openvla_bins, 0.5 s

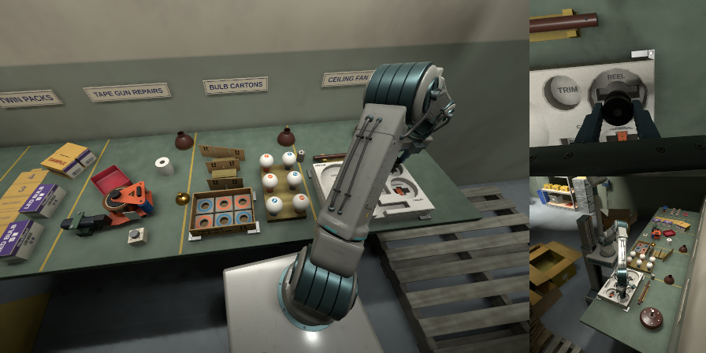R 500 -62 770, -1 61 79, 99 -9 8, 38. Base. Camera 669, 0 -62 -79

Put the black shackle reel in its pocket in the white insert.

128 140 144 128 128 128 84 128 128 128
